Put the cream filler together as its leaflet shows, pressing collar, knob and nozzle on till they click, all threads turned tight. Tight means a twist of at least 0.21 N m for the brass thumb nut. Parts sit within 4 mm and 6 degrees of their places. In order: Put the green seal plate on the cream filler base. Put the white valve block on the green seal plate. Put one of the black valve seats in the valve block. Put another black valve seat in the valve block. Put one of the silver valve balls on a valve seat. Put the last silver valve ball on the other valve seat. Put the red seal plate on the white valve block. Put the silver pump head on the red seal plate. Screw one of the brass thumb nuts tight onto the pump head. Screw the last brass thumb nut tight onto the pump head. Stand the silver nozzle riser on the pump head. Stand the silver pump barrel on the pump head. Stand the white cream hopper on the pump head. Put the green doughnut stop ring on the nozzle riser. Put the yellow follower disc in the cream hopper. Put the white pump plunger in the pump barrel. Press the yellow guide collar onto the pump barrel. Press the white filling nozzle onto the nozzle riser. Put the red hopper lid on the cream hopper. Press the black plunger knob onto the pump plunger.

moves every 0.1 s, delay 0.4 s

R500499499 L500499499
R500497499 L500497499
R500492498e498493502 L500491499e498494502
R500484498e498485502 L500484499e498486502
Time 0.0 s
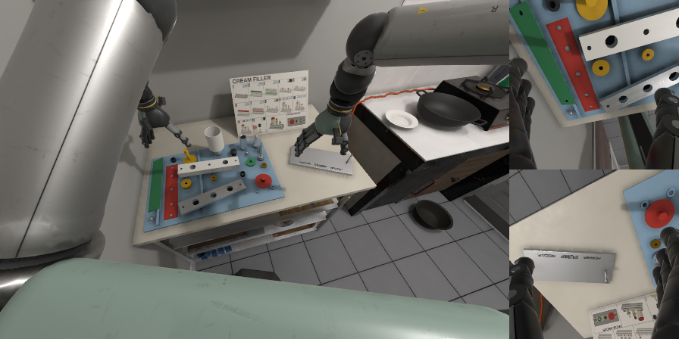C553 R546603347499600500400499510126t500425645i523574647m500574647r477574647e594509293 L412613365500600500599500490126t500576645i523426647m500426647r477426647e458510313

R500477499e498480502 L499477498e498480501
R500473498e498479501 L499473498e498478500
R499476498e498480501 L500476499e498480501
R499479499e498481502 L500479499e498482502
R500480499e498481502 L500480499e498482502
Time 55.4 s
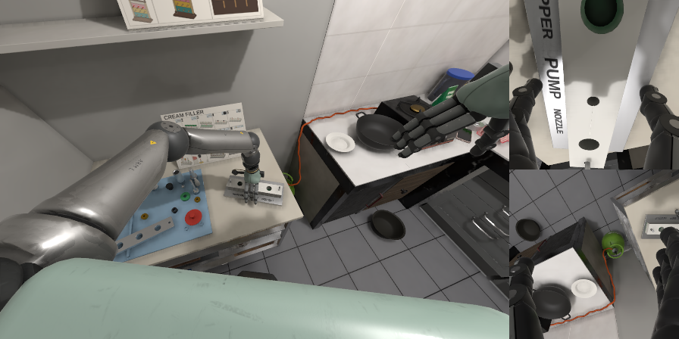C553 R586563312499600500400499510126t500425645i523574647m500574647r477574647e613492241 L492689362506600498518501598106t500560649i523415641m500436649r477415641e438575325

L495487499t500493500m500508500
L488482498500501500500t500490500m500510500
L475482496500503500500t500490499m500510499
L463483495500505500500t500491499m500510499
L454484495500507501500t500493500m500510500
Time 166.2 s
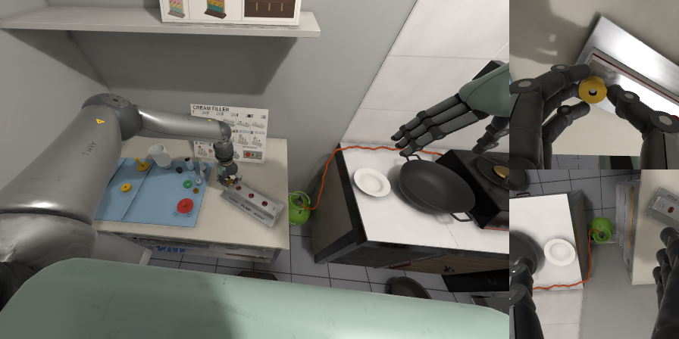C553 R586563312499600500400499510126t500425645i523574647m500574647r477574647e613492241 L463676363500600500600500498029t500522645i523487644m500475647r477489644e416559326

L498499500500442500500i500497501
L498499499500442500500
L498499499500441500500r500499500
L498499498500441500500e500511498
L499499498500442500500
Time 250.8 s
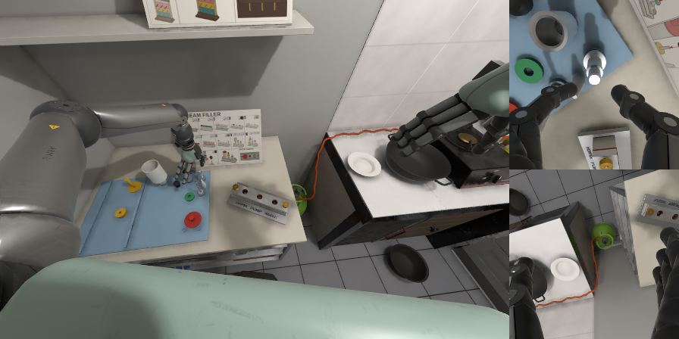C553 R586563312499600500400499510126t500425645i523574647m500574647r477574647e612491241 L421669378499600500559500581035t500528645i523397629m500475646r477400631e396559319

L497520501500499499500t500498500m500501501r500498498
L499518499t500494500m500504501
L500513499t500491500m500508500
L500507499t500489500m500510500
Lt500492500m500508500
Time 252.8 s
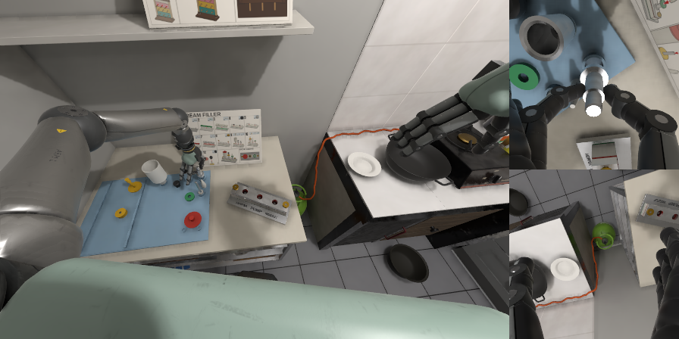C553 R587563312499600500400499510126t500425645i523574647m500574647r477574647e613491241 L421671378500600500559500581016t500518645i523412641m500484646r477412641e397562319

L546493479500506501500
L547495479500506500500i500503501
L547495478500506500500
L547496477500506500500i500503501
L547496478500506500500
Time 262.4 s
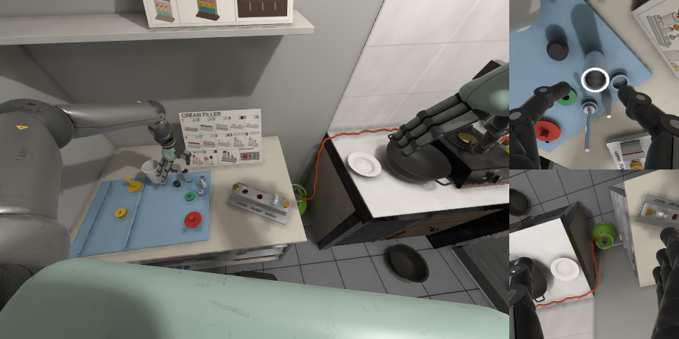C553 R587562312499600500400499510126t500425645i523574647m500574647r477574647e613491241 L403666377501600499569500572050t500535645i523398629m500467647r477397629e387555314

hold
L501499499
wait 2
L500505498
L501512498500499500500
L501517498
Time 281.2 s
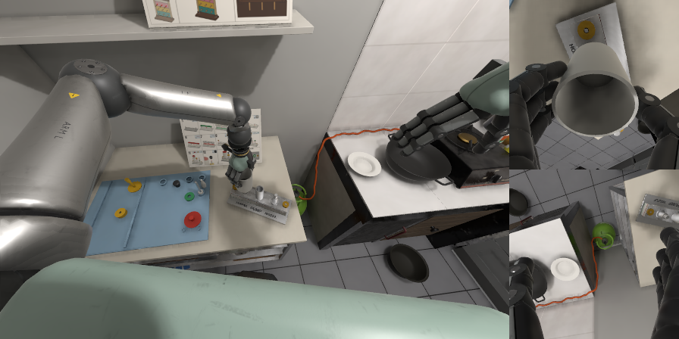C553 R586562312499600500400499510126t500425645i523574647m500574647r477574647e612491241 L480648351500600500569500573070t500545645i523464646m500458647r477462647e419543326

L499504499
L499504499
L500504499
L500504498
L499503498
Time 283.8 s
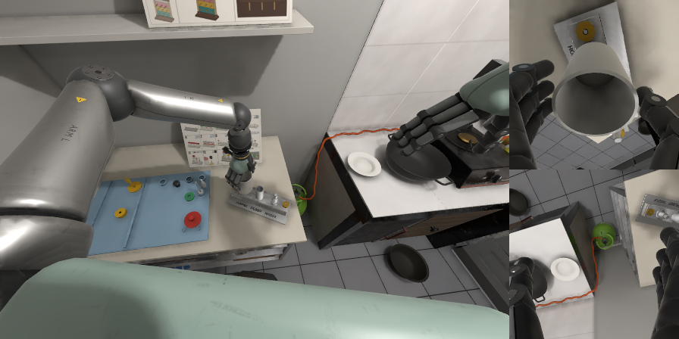C553 R586562312499600500400499510126t500425645i523574647m500574647r477574647e612491241 L480652351500600500569500573086t500553645i523450646m500450647r477450647e419546327

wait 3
L499498499
L499491499
L498481499500499500500
L495471499500498500500
L490466498500495500500
L477479498500488500500
L464496499499482500500t500497500i500502500m500501500r500502500
L456511499499478500500t500494500i500506500m500505500r500505500
L452518499500476500500t500491500i500509500m500508500r500508500
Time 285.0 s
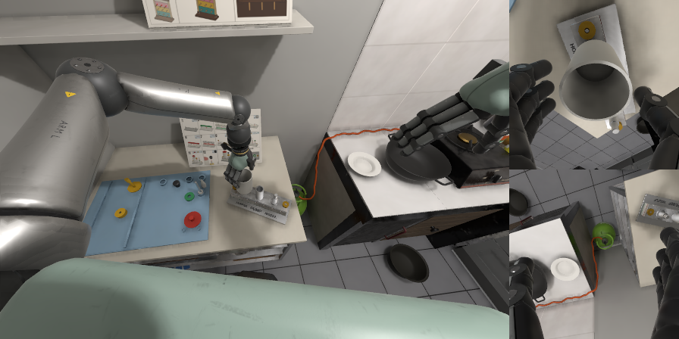C553 R586562312499600500400499510126t500425645i523574647m500574647r477574647e612491241 L480647351500600500568500573085t500553645i523450646m500450647r477450647e417542326

L451521499500475500500t500490500i500506500m500505500r500505500e465513487
L453521499500475500500t500493500i500505500m500505500r500505500e468513486
L452522498500474500500t500501500i500504500m500505500r500505500e468514484
L452521498500475500500t500501500
L452521499500475500500t500499500i500501500m500500499r500501500
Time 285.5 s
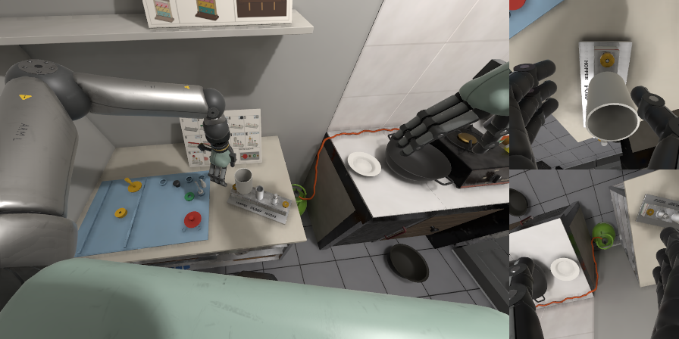C553 R586562312499600500400499510126t500425645i523574647m500574647r477574647e612491241 L461644351500600500539500592076t500548645i523455646m500454647r477454647e400543321

L453521500501475500500t500494500i500502500m500501500r500501500
L452522499500475501500t500499500i500501500
L454522499500476500500t500498500i500501500m500502500r500502500
L461526499500479500500m500501500r500501500
L469531498500483500500e493513492
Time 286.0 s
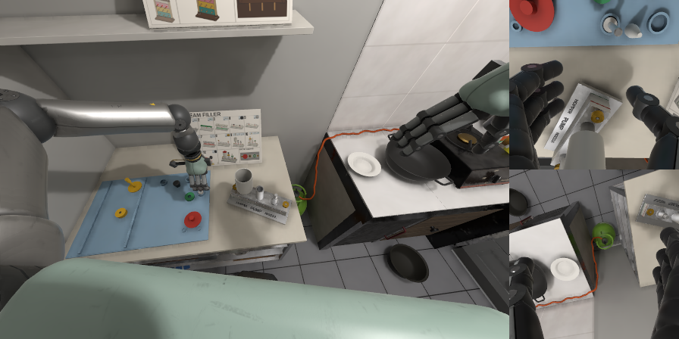C553 R587562312499600500400499510126t500425645i523574647m500574647r477574647e613491241 L435656351500600500492501600066t500544645i523460646m500460647r477460647e383550311

L480534498501489500500e500514499
L491534499501495501500
L498527500
L500519499
L500510499
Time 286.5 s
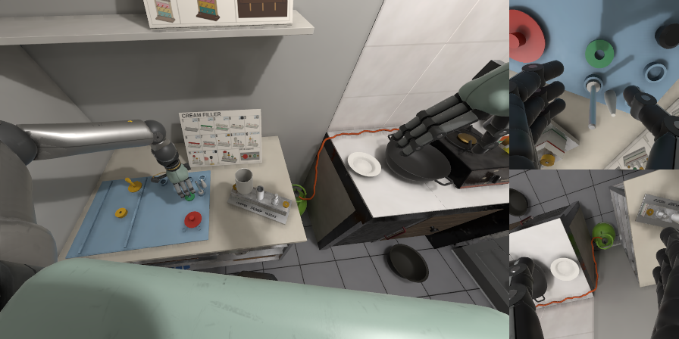C553 R587562312499600500400499510126t500425645i523574647m500574647r477574647e613491241 L414669351500600499454501589063t500541645i523461646m500461646r477461647e373558303

hold
hold
hold
hold
hold
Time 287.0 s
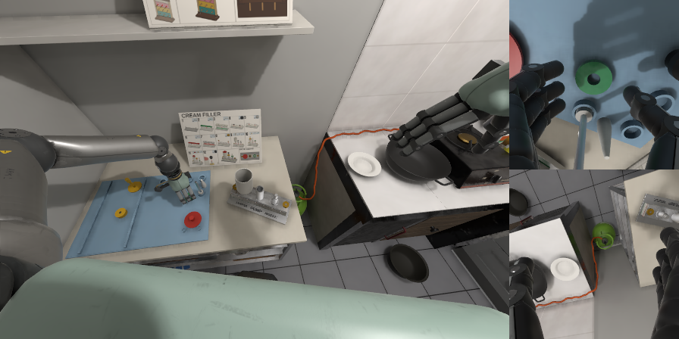C553 R587562312499600500400499510126t500425645i523574647m500574647r477574647e613491241 L410684351500600500447500585062t500541645i523461646m500461646r477461647e376564304

L501499499
L502498499
hold
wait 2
L500501499
L500503499
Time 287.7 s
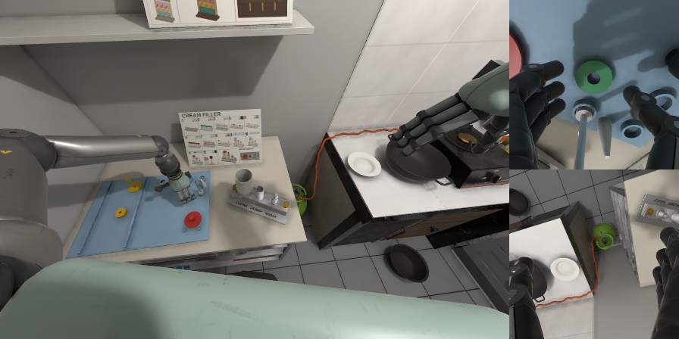C553 R587562312499600500400499510126t500425645i523574647m500574647r477574647e613491241 L410684351500600500448500585062t500541645i523461646m500461646r477461647e376564304

L500504499
L500504499
L501505499500500499500
L501505499
L500504499
L500504499
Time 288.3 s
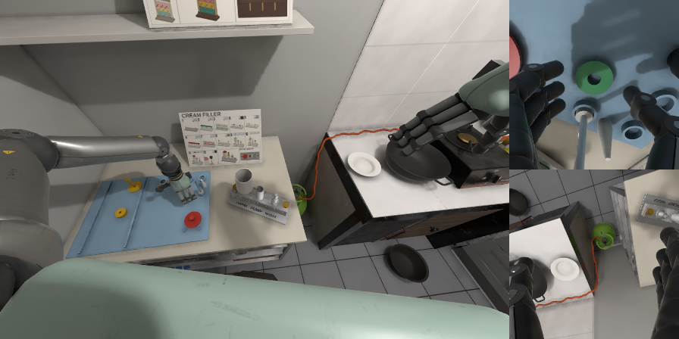C553 R587562312499600500400499510126t500425645i523574647m500574647r477574647e613491241 L410685351500600500448500585062t500541645i523461646m500461646r477461647e376565305

L500504499
L500504499
L500504499
L500504498
L500503499
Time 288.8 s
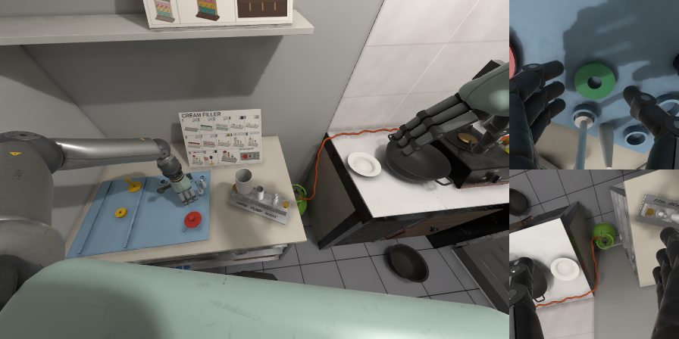C553 R587562312499600500400499510126t500425645i523574647m500574647r477574647e613491241 L410688351501600500448501585062t500541645i523461646m500461646r477461647e377567305

L500503499
L500504499
L500504499
L500503499
L500499499
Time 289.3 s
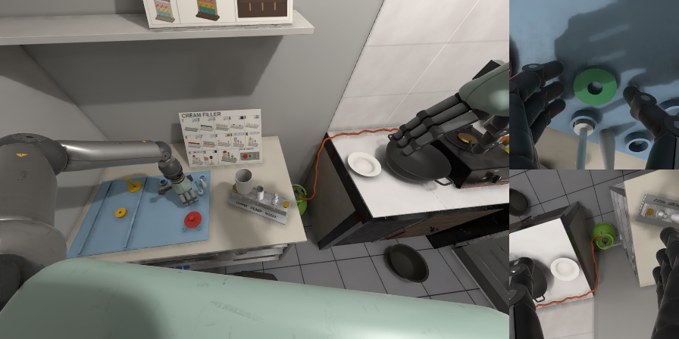C553 R587562312499600500400499510126t500425645i523574647m500574647r477574647e613491241 L410690351501600500448501585062t500541645i523461646m500461646r477461647e378568305

Lt500501500
hold
hold
hold
hold
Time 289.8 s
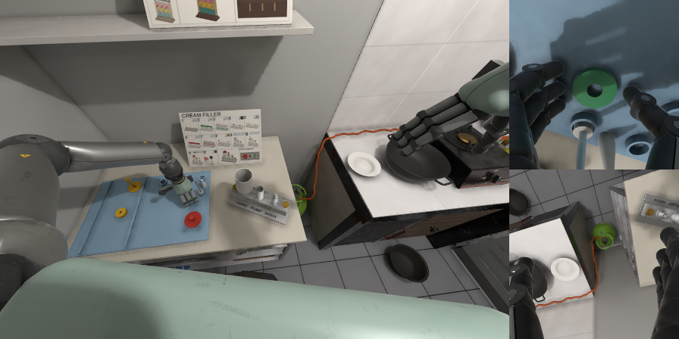C553 R587562312499600501400499510126t500425645i523574647m500574647r477574647e613491242 L410692351501600500448501585062t500540645i523461646m500461646r477461647e378569306

Lt500497500i500503500m500503500r500503500
Lt500493500i500507500m500507500r500507500
Lt500490500i500510500m500510500r500510500
L500500499t500488500i500511500m500511500r500511500
Lt500488500i500511500m500511500r500511500
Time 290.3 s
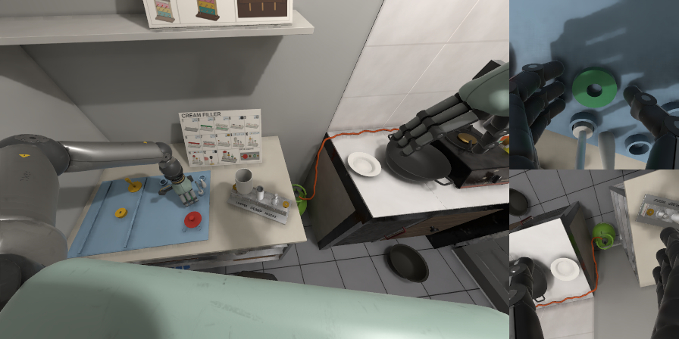C553 R587562312499600500400499510126t500425645i523574647m500574647r477574647e613491241 L410692351501600500448500585063t500541645i523461646m500461646r477461647e378569306

L501501498i500511500r500512500
Lt500498499i500499500m500502499r500499500
Lt500495498i500497500m500503499r500497499
Lt500494498m500504499r500497499
L500501499t500492498i500501499m500507499r500502499
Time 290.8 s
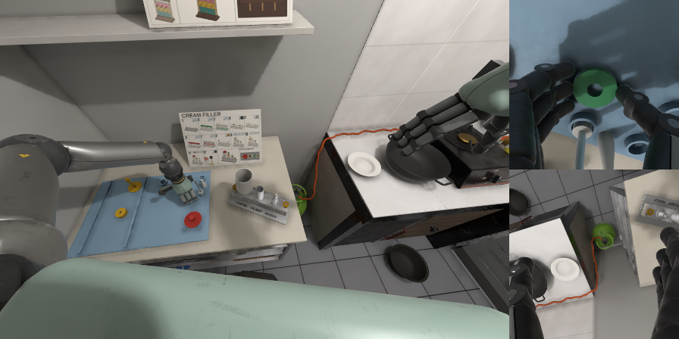C553 R587562312499600500400499510126t500425645i523574647m500574647r477574647e613491241 L410691351500600500448500585044t500532645i523474646m500471647r477473647e378569306

Lr500502500
Lm500506499
hold
hold
L500490499
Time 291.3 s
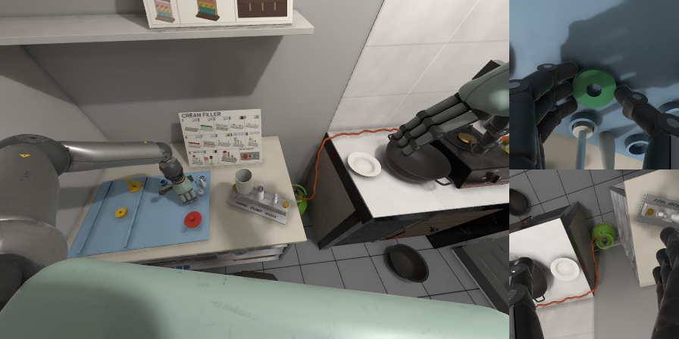C553 R587562312499600500400499510126t500425645i523574647m500574647r477574647e613491241 L410692351500600500448500585043t500531645i523475646m500470647r477475646e378569306

L500479498
L500467499t500494499m500508499
L500460498
L501454499
L500454499
L500455499
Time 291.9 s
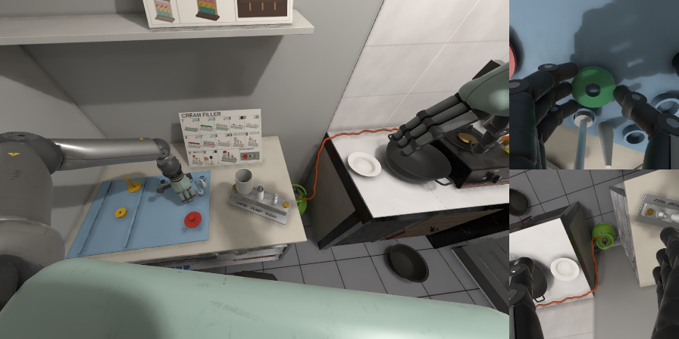C553 R587562312499600500400499510126t500425645i523574647m500574647r477574647e613491241 L410687351501600500448500585043t500530645i523476646m500469647r477477646e377566304

Re499500504 L501454499500499500500e495478496
L506455499500497500500
L513456498499494500500t500495499m500510498
L526463496499488501500e510482510
L539471494500483501500e518481517
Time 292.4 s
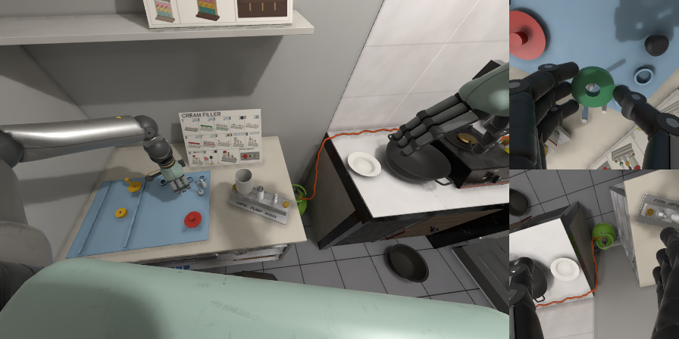C553 R587562312499600500400499510126t500425645i523574647m500574647r477574647e613491241 L410661351501600500447500585043t500529645i523476646m500469647r477477646e370556299

L548483493500479500500e525482522
R501500499 L553492493499475500500e530487526
L554496493499474500500e535495528
L555497492500475500500e536494526
L555497491500474500500e540491525
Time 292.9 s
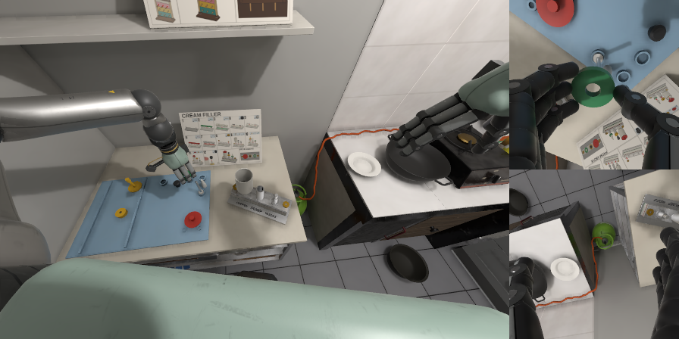C553 R587562312500600500400500510126t500425645i523574647m500574647r477574647e613491242 L424642350500600501430500572043t500529645i523476646m500469647r477477646e372545301

L553497492500474500500e541496523
L554497492500474499500e543501521
L555497492500474499500e546495518
L553496493500475500500e549496516
L554496493500475500500e549500514
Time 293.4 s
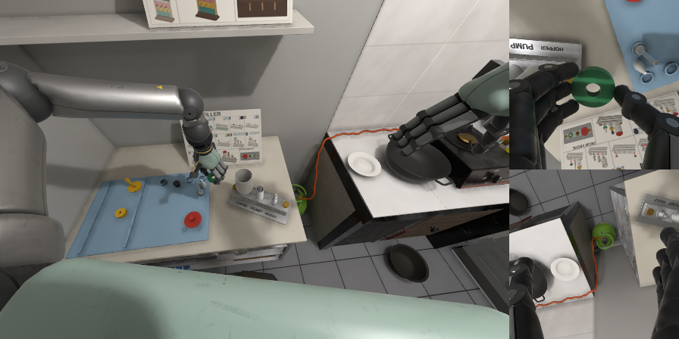C553 R587562312500600500400499510126t500425645i523574647m500574647r477574647e613491241 L451640346500600500407500536043t500529645i523476646m500469647r477477646e391539315

L553497492500475499500e550495509
L554497492501474499500e552497506
L554498493501474500500e551502504
L550503493500476500500e551503501
L544514494500479499500e546508499
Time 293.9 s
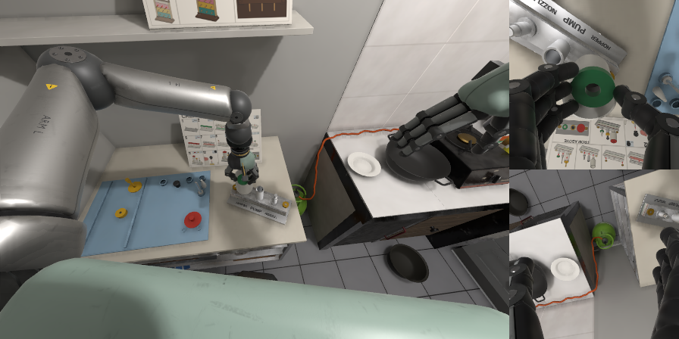C553 R586563312499600500400499510126t500425645i523574647m500574647r477574647e612492241 L484639342500600499401500483043t500529645i523476646m500469647r477477646e416538325

L534524495500483499500
L521533496500489499500
L509535498501495499500
L501530499
L499522499
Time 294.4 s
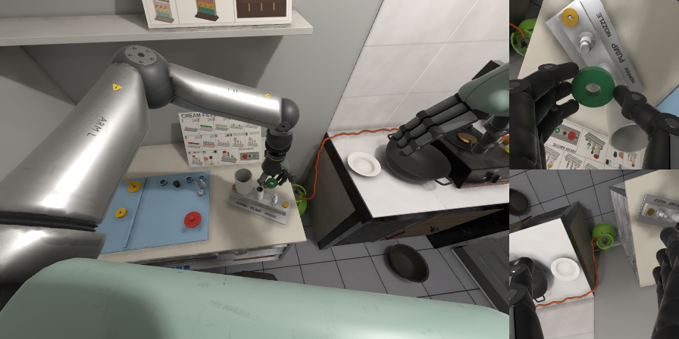C553 R586563312499600500400499510126t500425645i523574647m500574647r477574647e612491242 L511643339500600500418499443043t500529645i523476646m500469647r477477646e443539327

L499511499500500500500
hold
hold
hold
L498499499
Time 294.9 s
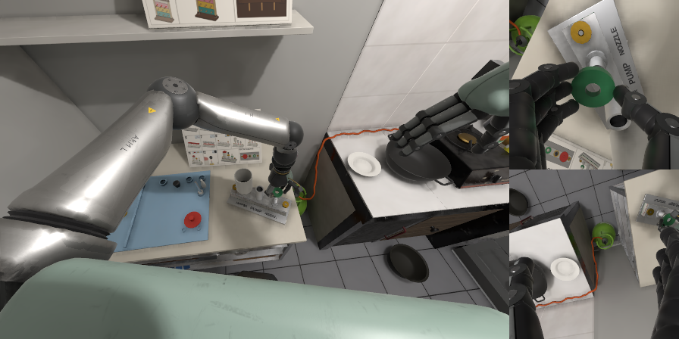C553 R586562312499600500400499510126t500425645i523574647m500574647r477574647e612491241 L516658339500600500423500437043t500529645i523476646m500469647r477477646e451551326

hold
L497499499
L497499498
hold
L498499499
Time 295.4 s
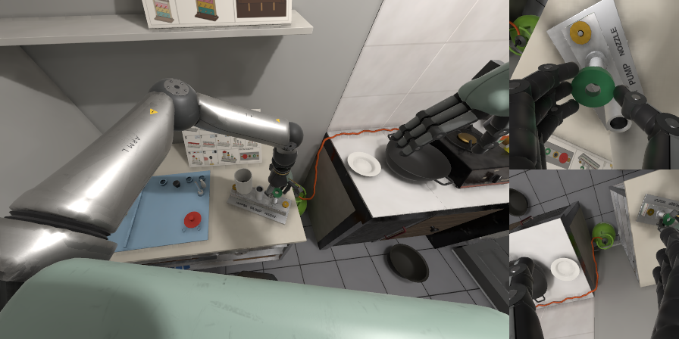C553 R586563312499600500400499510126t500425645i523574647m500574647r477574647e612491241 L516658339500600499423499437043t500529645i523476646m500469647r477477646e451552326

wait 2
L499500499
L498501498501500499500
L498502496502500498500
L498503496502500497500
L499503496502500497500
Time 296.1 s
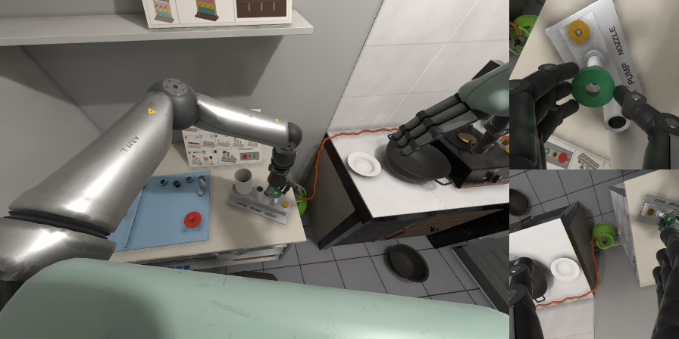C553 R586563312499600500400499510126t500425645i523574647m500574647r477574647e612491241 L515658339500600500423500437043t500529645i523476646m500469647r477477646e451552327

L499503498
L499503499
L499503499
L499503499e504498500
L499503499e504499500
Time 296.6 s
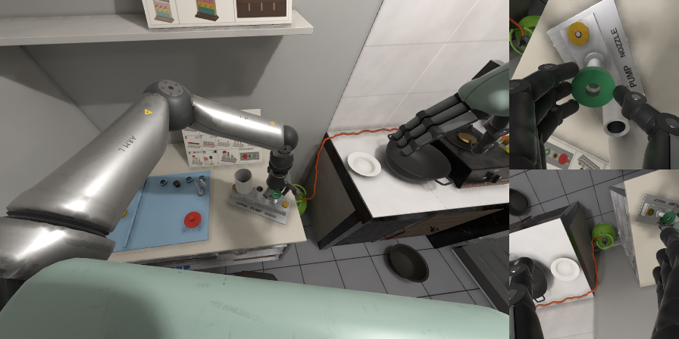C553 R586563312499600500400499510126t500425645i523574647m500574647r477574647e612491241 L515660338503600502423504437043t500529645i523476646m500469647r477477646e448553327

L499503499
L498504499
L498504499
L499504499
L499504499
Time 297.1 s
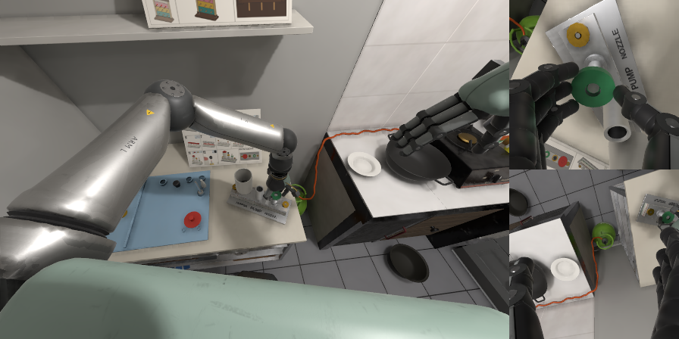C553 R586562312499600500400499510126t500425645i523574647m500574647r477574647e612491241 L515662338503600503423504437043t500529645i523476646m500469647r477477646e448553327

L499503499
L499503499
L499503499
L499502499
hold
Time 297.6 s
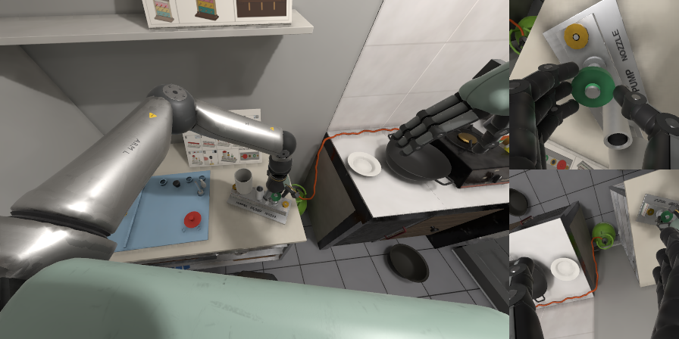C553 R586562312499600500400499510126t500425645i523574647m500574647r477574647e612491241 L515665338503600502423504437043t500529645i523476646m500469647r477477646e449555327

hold
L499499499
hold
hold
hold
R498499499 L499499499
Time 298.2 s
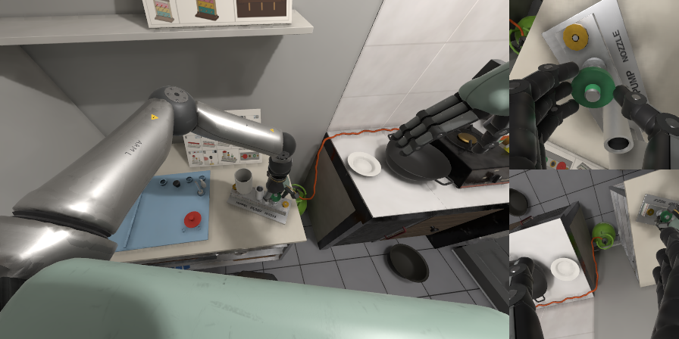C553 R586562312499600500400499510126t500425645i523574647m500574647r477574647e612491242 L515666338504600503423504437043t500529645i523476646m500469647r477477646e449555327

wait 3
Lt500496500m500508498
L499500499t500499500m500503499
L499502499t500500499m500499500
Lt500500499i500499500r500499500
Lt500501500i500498500m500499500r500498500
Lm500499500
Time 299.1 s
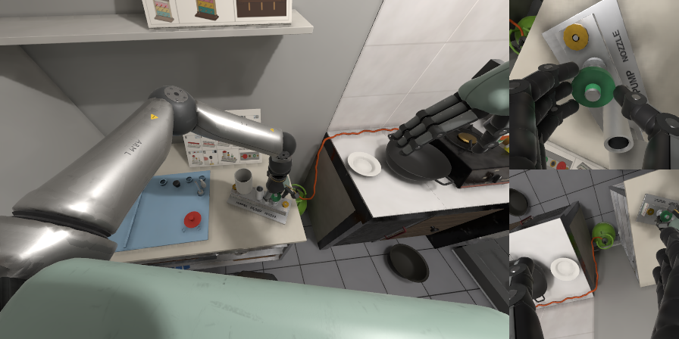C553 R586562312499600500400499510126t500425645i523574647m500574647r477574647e612491242 L515665338503600503423504437043t500530645i523476646m500470647r477477646e449555327

Lt500503500i500497500m500497500r500497500
Lt500506500i500492500m500494500r500492500
Lt500507501i500490501r500489501
Lm500498500
Lt500503500r500495500
hold
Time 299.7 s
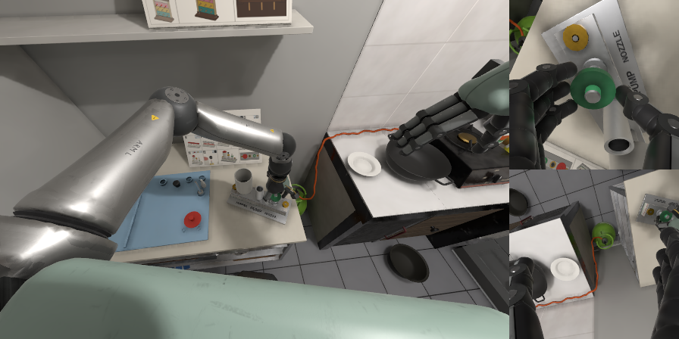C553 R586562312499600500400499510126t500425645i523574647m500574647r477574647e612491242 L515666338503600503423504437047t500532645i523474646m500467647r477475646e449556327

Li500499500
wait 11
Lt500501501i500497501m500499500r500497501
Lt500510503i500481502m500491502r500486501
Lt500523503i500461498m500478502r500460497
Lt500532500i500447487m500469500r500452492
Lt500529497m500473497r500453483
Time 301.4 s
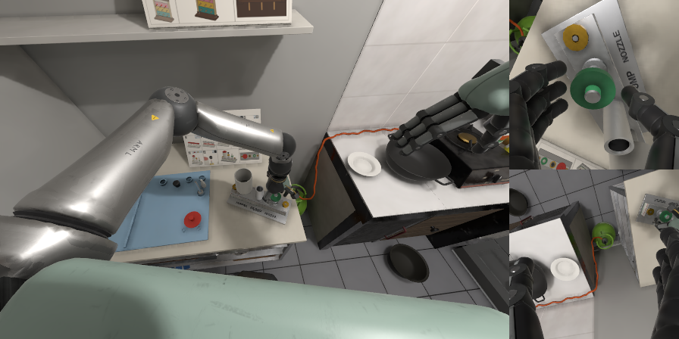C553 R586562312499600500400499510126t500425645i523574647m500574647r477574647e612491242 L515666338503600503423504437058t500538645i523464647m500463647r477464646e449556327

Lt500518497i500478489m500484497r500474487
Li500489492r500487491
Li500491493r500493494
Lt500501499i500493494r500494496
L498495499t500497499m500503500
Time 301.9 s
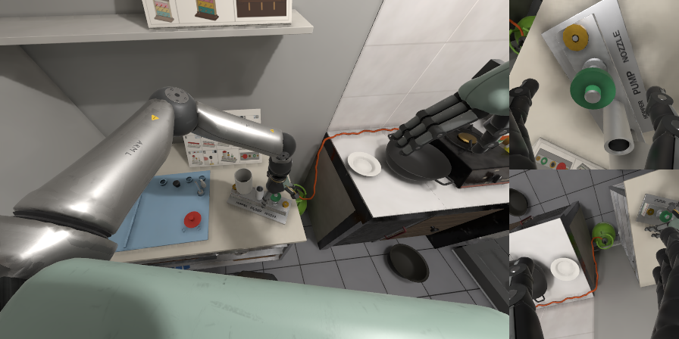C553 R586562312499600500400499510126t500425645i523574647m500574647r477574647e612491242 L515666338503600503423504437123t500570647i523409638m500430648r477408637e449556327

L498486499t500494499m500507500
L499475499t500491500m500510500
L499464499t500490500m500510500
L498457499t500490500m500510500
L497455499t500492500m500510500e496470498
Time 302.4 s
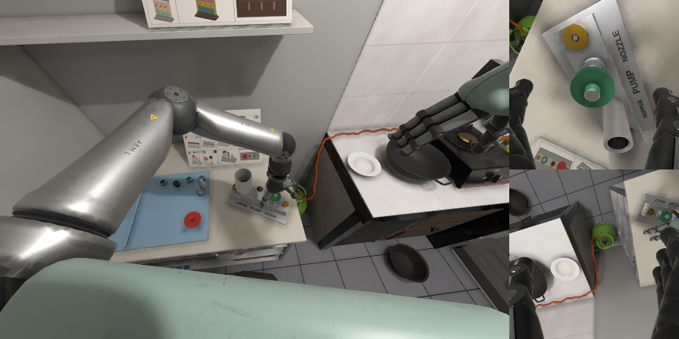C553 R586562312499600500400499510126t500425645i523574647m500574647r477574647e612491241 L515665338503600503423504437126t500573645i523398629m500429647r477397629e449555327

L491456500t500494500m500511500
L480461502500499501500t500494500m500511500
L467470504t500493500m500511500
L456487506t500492499m500511500
L449499507500499501500t500492499m500511500
